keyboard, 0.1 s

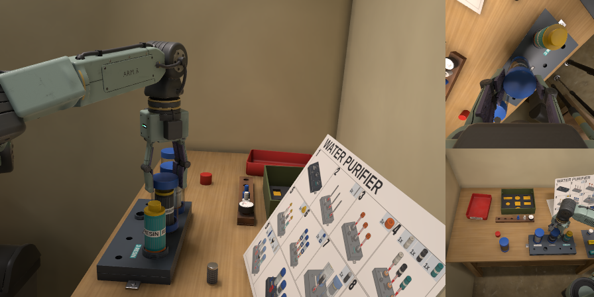R -109 315 799, 0 100 0, -83 0 -56, 56. Base. Camera 459, 1 29 96, 100 -4 0

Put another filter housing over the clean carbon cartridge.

> e9 x9
